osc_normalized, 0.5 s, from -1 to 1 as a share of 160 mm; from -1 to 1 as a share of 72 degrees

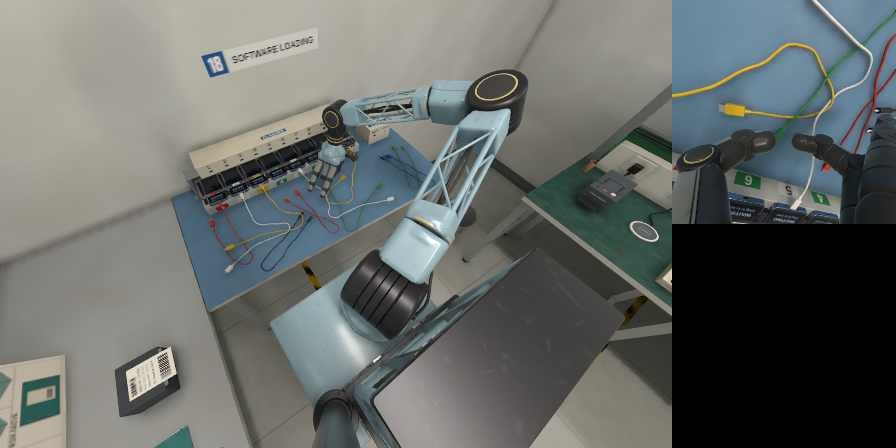R 601 -235 855, -5 15 -99, -40 90 16, 19, tips 0 -22 157, 30 119 162, 0 20 160, -30 116 164. Base. Camera -3 164 1631, 44 -31 -85, -57 -82 0

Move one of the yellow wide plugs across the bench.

[-0.001, -0.120, 0.024, -0.027, -0.022, 0.518, 0.76, 0.000, 0.008, 0.004, 0.000, 0.000, 0.000, 0.000, -0.007, 0.000, 0.000, 0.032, -0.027, 0.000, 0.000, 0.000]
